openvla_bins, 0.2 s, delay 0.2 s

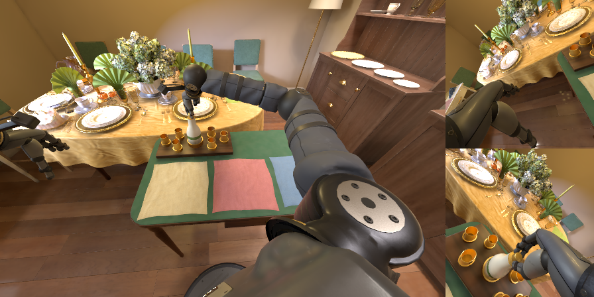R -141 -153 659, -1 67 74, -40 -68 61, 12, tips 15 33 124, 23 61 125, 6 59 125, -10 43 56, -22 42 51. L -489 33 438, 0 71 71, 39 65 -65, 96, tips 15 12 123, 21 -106 124, 4 -106 125, -13 -107 122, -28 -104 102. Base. Head -38 45. Camera 1357, 0 -71 -71

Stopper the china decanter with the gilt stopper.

128 128 128 128 128 128 55 128 125 128 128 130 128 128 130 128 128 128 128 128 128 128 128 128 128 128 128 128 255 128 128 128 128 128 128 128 128 128 128 128 128 128 128 128 128 128 128 128 128
